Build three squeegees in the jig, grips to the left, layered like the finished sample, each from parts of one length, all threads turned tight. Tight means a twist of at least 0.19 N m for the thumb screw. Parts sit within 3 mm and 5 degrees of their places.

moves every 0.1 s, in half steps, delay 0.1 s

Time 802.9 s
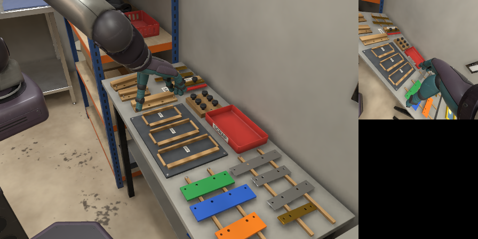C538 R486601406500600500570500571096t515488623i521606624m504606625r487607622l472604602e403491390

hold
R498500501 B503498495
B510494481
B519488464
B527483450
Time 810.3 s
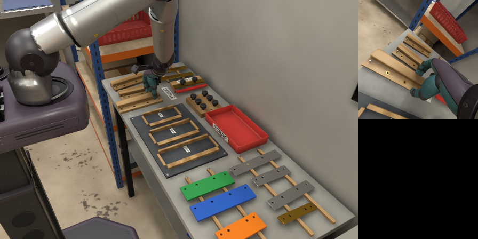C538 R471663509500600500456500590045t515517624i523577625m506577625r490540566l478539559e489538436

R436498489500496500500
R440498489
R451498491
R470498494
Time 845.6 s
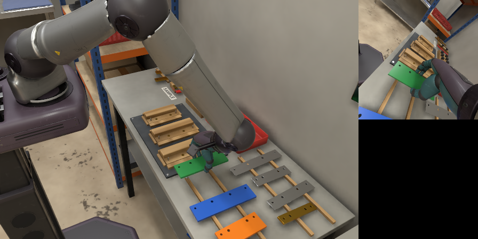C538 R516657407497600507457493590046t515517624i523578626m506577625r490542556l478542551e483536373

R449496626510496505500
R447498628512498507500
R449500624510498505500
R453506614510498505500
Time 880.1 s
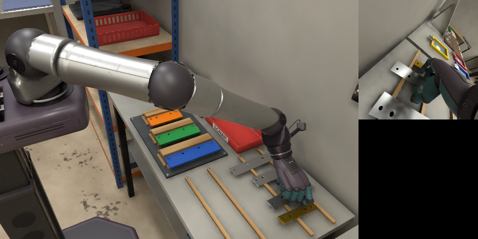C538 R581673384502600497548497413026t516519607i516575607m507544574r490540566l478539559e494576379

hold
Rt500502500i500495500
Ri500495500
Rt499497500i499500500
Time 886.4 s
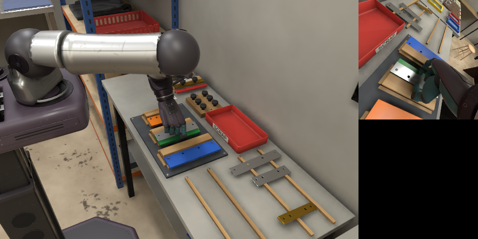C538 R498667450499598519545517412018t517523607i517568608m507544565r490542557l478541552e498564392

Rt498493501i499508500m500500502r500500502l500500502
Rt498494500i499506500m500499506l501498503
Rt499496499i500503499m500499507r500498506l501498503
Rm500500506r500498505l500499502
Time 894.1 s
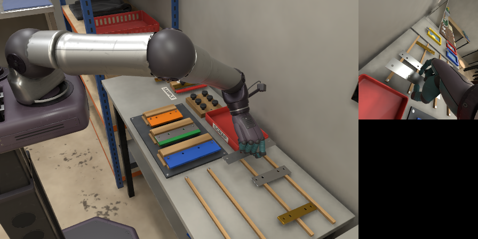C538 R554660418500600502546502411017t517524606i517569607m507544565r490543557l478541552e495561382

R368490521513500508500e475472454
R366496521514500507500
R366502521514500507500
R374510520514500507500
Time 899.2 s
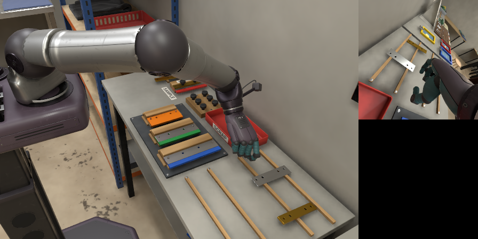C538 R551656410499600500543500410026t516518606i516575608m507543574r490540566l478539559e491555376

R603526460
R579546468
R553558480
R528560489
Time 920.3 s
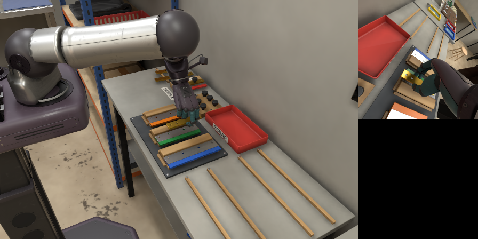C538 R506656458493599514542516411019t515530625i524564625m507565625r490543556l478542551e498557399

R421508585e507532581
R437518568
R454526547
R474524526
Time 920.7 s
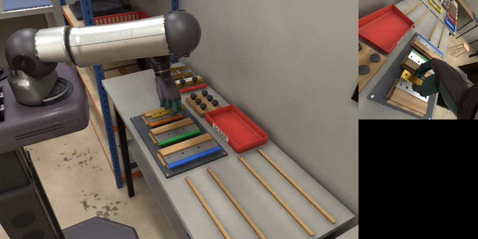C538 R492658474494598517542518411019t515530625i524564625m507565625r490543556l478542551e500562413

R488514510
hold
hold
hold
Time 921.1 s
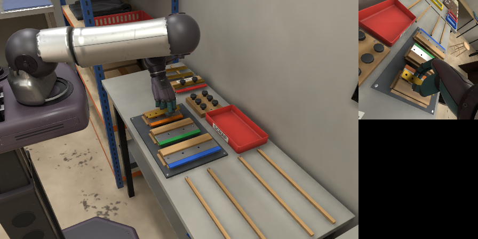C538 R489661478494598517542518411019t515530625i524564625m507565625r490543556l478542551e500565418

hold
R501500497502500499500
hold
R501500494
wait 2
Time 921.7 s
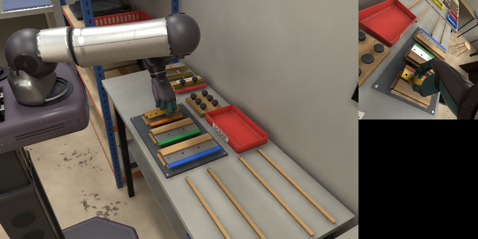C538 R489661478494598518542518411019t515530625i524564625m507565625r490543556l478542551e500565418

R499498498
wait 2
R497502499498498501500
R497504499497496502500
R497506499
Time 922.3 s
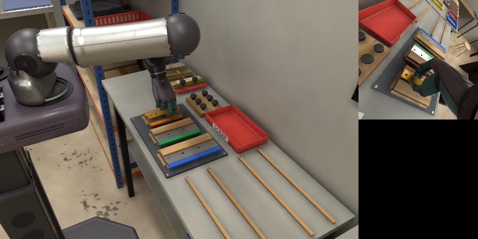C538 R489661477494598517542518411019t515530625i524564625m507565625r490543556l478542551e500565418

R499506498
hold
hold
hold
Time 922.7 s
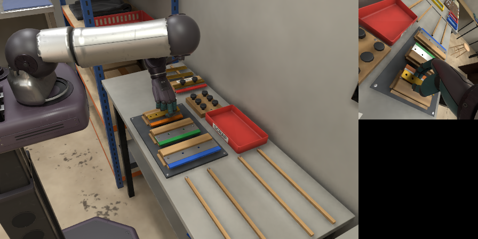C538 R489663477493598516543517411019t515530625i524564625m507565625r490543556l478542551e500565419

Rt502512497i499494499m499495499
Rt501504499i500498499m500498499
Rt500499500i500501500m500501500
Rt500497500i500503500m500503500
Rt500495500i500505500m500505500
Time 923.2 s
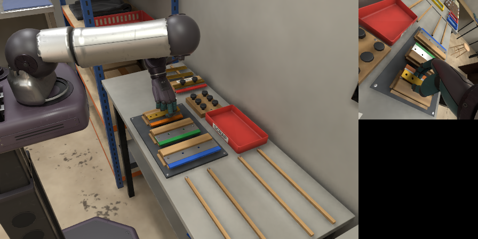C538 R489663477493598516543517411022t516528625i525565626m507566625r490543556l478542551e500565419

hold
Ri500502500m500501500r500499502l500499501
Rr500496504l501498505
Ri499500500r500499505l500499504
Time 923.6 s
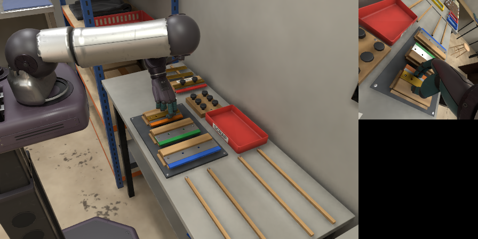C538 R489663477493598516543517411031t515524625i525570626m507570625r490543557l478541551e500565419

R499498498r500499503l500499503
R499494498500498500500r500500502l500500502
R497484499497486499500r500500502
R496472498496472498500r500500502l501500502
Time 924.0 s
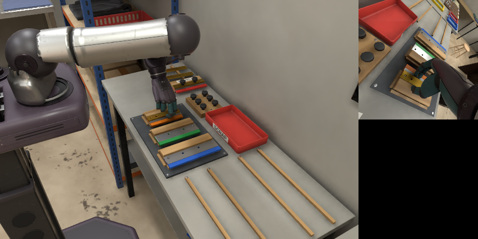C538 R489662477493598516544517412030t515524625i524570626m507569625r490541561l478540556e500565419

R494472499494452494500r500500502
R494478499493438493500r500500502l500500502e494466509
R494484499490428492500r500500502l500500502e494466509
R492488498492426491500r500500502e493468507
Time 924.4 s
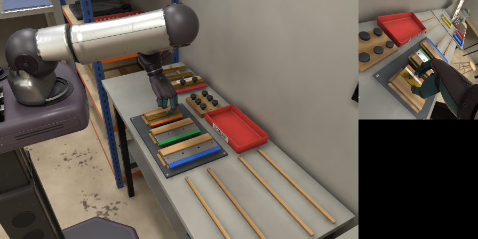C538 R488658477492599509569512428030t515524625i524570626m507569625r490541564l478540558e499560420

R491488497493426490500e492466503
R488490496495426489500r500499501e494466494
R486492493495426489500l501499501e493466493
R484494494497430488500r500500501e493468490
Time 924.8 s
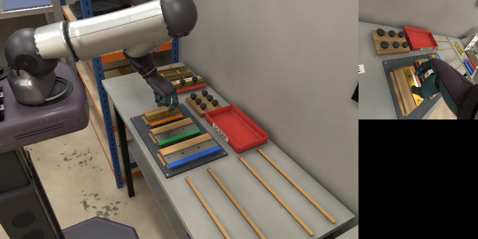C538 R487656477496600502594505466030t515524625i524570626m507569625r490540565l478540559e498554420

R487496494497452492500
R492498495499476496500
hold
hold
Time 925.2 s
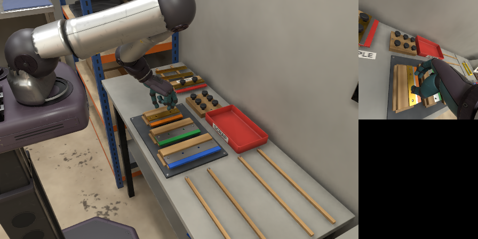C538 R485656476500600500600500493030t515524625i524570626m507569625r490540566l479539560e497549419

hold
R501498523i500501500m500502500
R505498552500496500500
R507498581500478500500m500501500
R508498597502456499500e493502540
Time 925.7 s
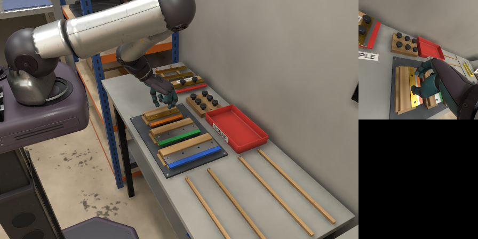C538 R486656480500600500600500493031t515524625i524570626m507570625r490540566l479539560e497550422

R509498599502440499500e495498525
R510498596502430499500e495494515
R510498592502424499500e498492504
R508496590502422499500e496492505
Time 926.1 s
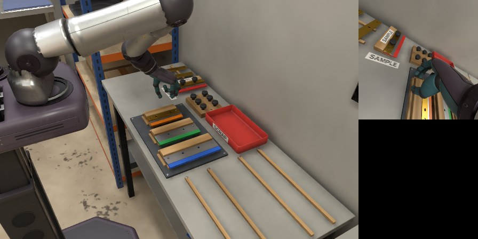C538 R488656497500600500597500525031t515524625i524571626m507570625r490540566l479539560e496549427

R508496590502422499500e497494507
R510496589503422498500
R510498589504424499500
R510498589503424501500
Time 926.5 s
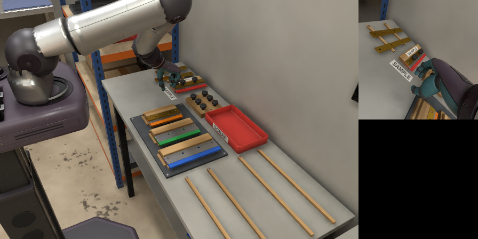C538 R490656514501600500575500566031t515524625i524571626m507570625r490540566l479539560e495548429

R509500587503422501500
R505500585503424501500
R506498568503440501500
R504498550504458499500
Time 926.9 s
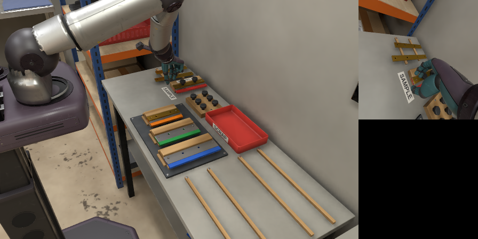C538 R491657529500600500537500593031t515524625i524571626m507570625r490540566l479539560e490543439

R508492538504472499500e393446622
R509490532504476499500e397464610
R507484533503476498500
R504490531502474499500
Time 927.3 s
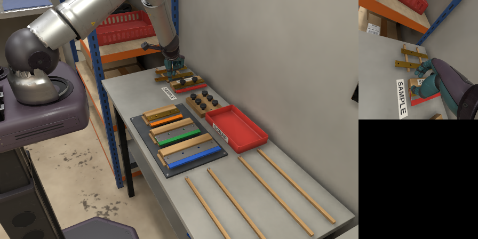C538 R492657538500600502515498599031t515524625i524571626m507570625r490540566l479539560e474534460

R505498544502462499500
R508506564500446500500
R507518574500440500500
R506532572500444500500
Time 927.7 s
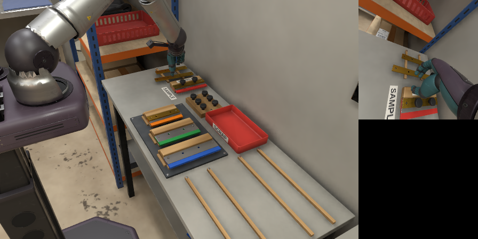C538 R494656546500600503492497600031t515524625i524571626m507570625r490540566l479539560e466538471

R503542553500460500500
R502544529
R500532512
hold
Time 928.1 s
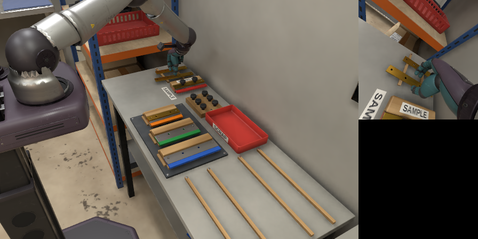C538 R495663557499600502465498594031t515524625i524571626m507570625r490540566l479539560e466555478

hold
hold
hold
R501504497
R501510497
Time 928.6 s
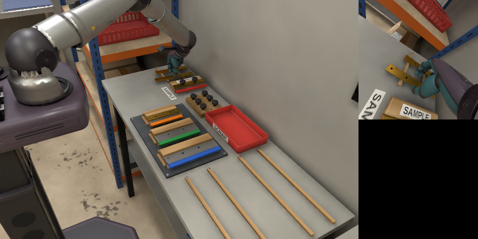C538 R495665558499600502465498594031t515524625i524571626m507570625r490540566l479539560e466557478

R501514497
R501514497
R499510498
R499506498
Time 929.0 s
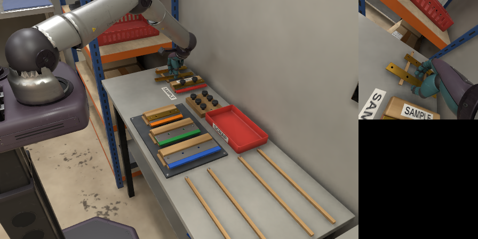C538 R495667558499600502465498594031t515524625i524571626m507570625r490540566l479539560e467559479

hold
hold
hold
Rt500506500i500494500m500495500
hold
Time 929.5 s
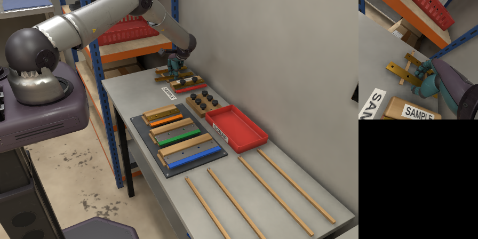C538 R495668558499600502465498594031t515524625i524571626m507570625r490540566l479539560e467560479

Rt499506500i500494500m500495500
Rt499505500i500494500m500495500
Rt500501500i500498500m500499500
Rt501507498i499496499m500497499r500500499l500500499
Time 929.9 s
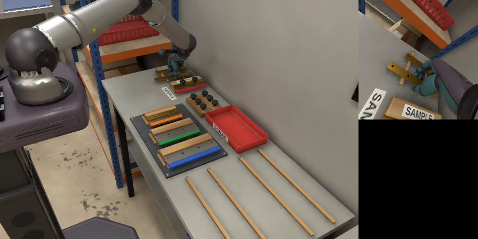C538 R495668558499600502465497594021t515528625i524564626m507565626r490540566l479539560e467560479

Rt501513496i499495498m499496498r500500497l500500498
Rt501516495i499493497m499494497l501500497
Rr500500497
Rt501515495i499491497m500492497r500500497l501501497
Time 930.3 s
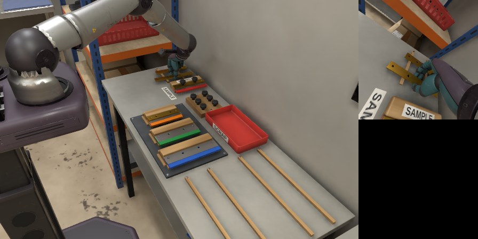C538 R495668558499600502465498594020t515530624i524564625m506565625r490540564l479539557e467560479

Ri499491498r500500497
Rr500500497l500500498
Rt502515496r500500497l500500498
hold
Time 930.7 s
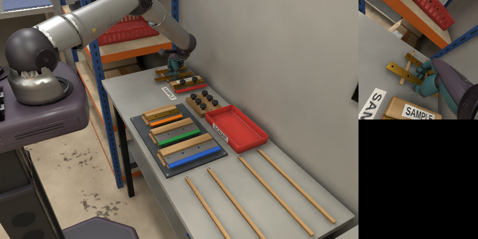C538 R495669558499600502465498594020t515530624i524564626m506564625r490540560l479539555e467560479

Rr500501497l500501498
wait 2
Rr499501499l500501499
R499496496
hold
Rr500501499l500501499
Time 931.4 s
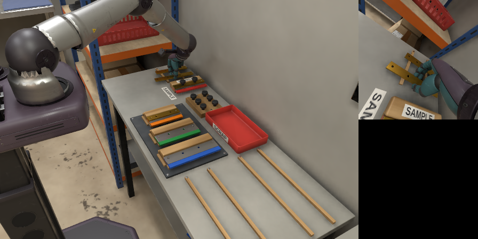C538 R495668558499600502465498594020t515529624i524564626m506564625r490542557l478541552e467560479

hold
hold
R500472493e492480503
R500448481
R504432452
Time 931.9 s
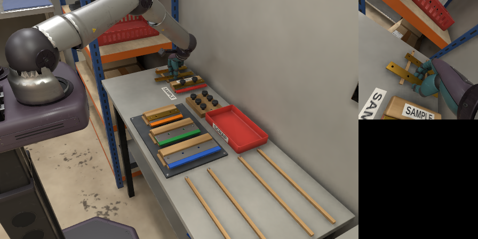C538 R495668557499600502465498594020t515529624i524564626m506564625r490542556l478542551e467559479

R508436416500498500500
R514454386503498501500
R516476370504496502500
R516492363e543450427
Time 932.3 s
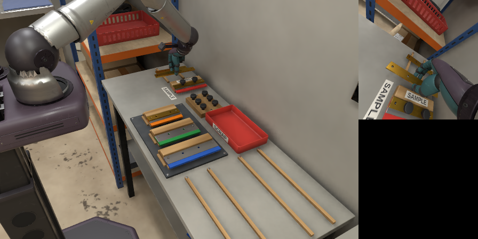C538 R497657545499600503465497594020t515529624i524564626m506564625r490542556l478542551e469544472

R516496363502496503500e540460429
R515498361502496503500e537466428
R516498363505496504500e537472426
R516498363505496504500
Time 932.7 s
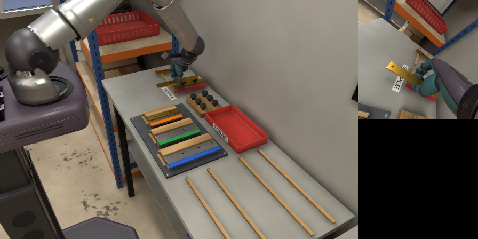C538 R499656522498600505463495593020t515529624i524564626m506564625r490542556l478542551e477535458

R515498361505496504500
R517498360502496503500
R517500360502496503500
R516500363502496503500e522492431
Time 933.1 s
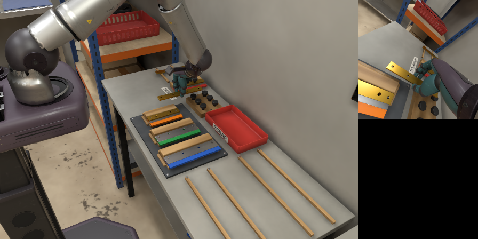C538 R502656498496600508461491592020t515529624i524564626m506564625r490542556l478542551e483531443

R516500363504496502500e520496435
R516500363504496502500e518498436
R516498363505496504500e518502433
R516498363503496505500e517506434
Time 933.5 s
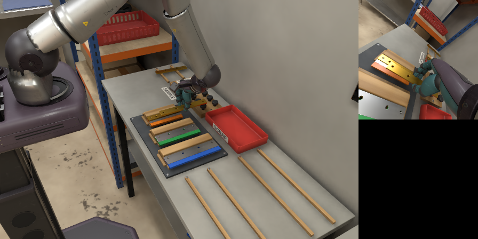C538 R505656473495599510459488590020t515529624i524564626m506564625r490542556l478542551e486529431

R516500363502496503500e516508432
R516500363502496503500e515512435
R515502366502496503500e515516438
R513506377e513520444
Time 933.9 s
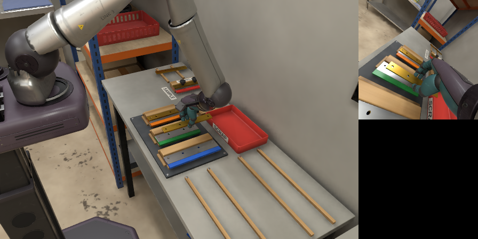C538 R508656449492599512457485589020t515529624i524564626m506564625r490542556l478542551e489530418

R512512394501498502500e513524451
R508522424e515530464
R503528450e515532476
R501522476e511522488
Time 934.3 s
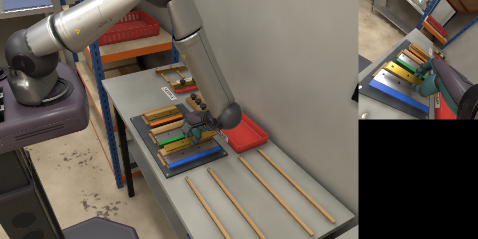C538 R510658430491599514456484588020t515529624i524564626m506564625r490542556l478542551e491534409

Re507512496
hold
hold
hold
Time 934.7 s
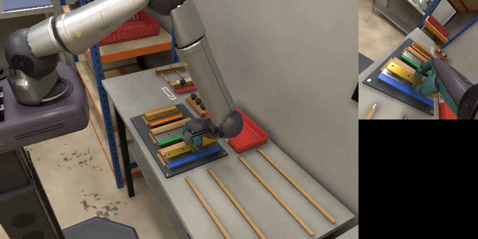C538 R511661427490599513456484588020t515529624i524564626m506564625r490542556l478542551e493537407

hold
hold
R498498501
hold
R498500501
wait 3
R496500501
R494502499
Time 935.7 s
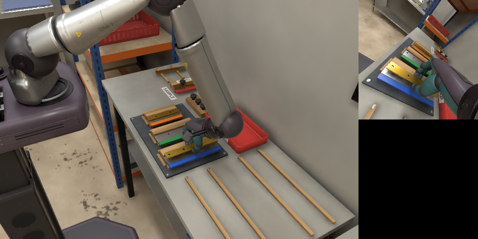C538 R511661427491599513456484588020t515529624i524564626m506564625r490542556l478542551e493537407

R494504499
R496504498
R497502499
hold
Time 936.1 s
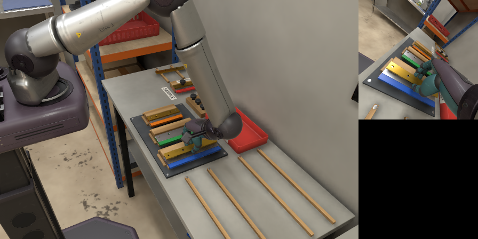C538 R510662427490599513456484588020t515529624i524564626m506564625r490542556l478542551e493537407

hold
R497500499t502512497i499493498m500495499r500501500
Rt501504499i500498499m500498499r500501500
Rt500499500i500501500m500501500r500499500
Rt500497500i500503500m500504500r500499500
Rt500496500i500505500m500505500
